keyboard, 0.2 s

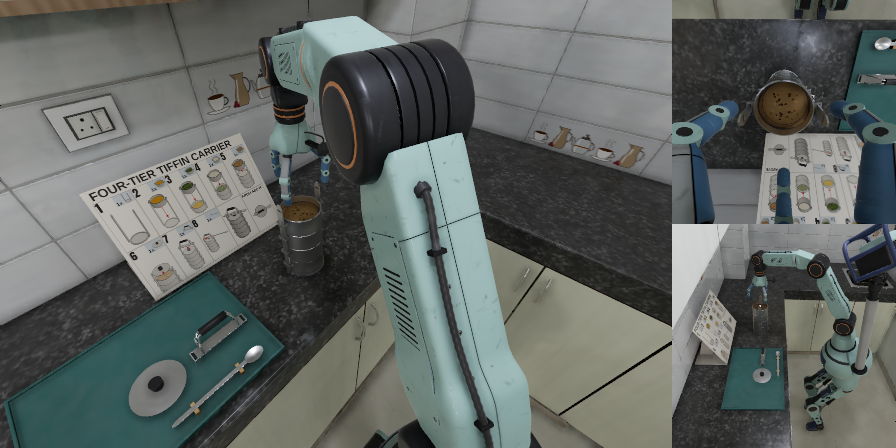R -89 382 572, 0 100 1, -95 0 -31, 114, tips 0 -65 147, 56 33 147, -57 32 146. Base. Camera 656, 0 67 75, 100 0 0

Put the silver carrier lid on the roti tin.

> a8 r1 s9 x18 thumb 0 10 0 index -10 -5 -1 middle 10 -6 0
